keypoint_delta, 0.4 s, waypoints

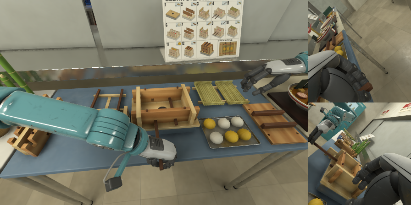R 340 288 357, -41 91 4, -91 -41 9, 30, tips 15 24 125, 24 70 126, 6 69 126. L 22 413 154, 2 100 3, -99 3 -16, 7, tips 14 -35 125, 24 -56 126, 6 -58 125. Base. Head -5 45. Camera 496, 0 70 71, 100 0 0

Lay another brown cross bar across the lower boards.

Rt500499500i500500500m500500500 L492501582507499501493499499t502485495i498508497m499506497 B500500500 E500500
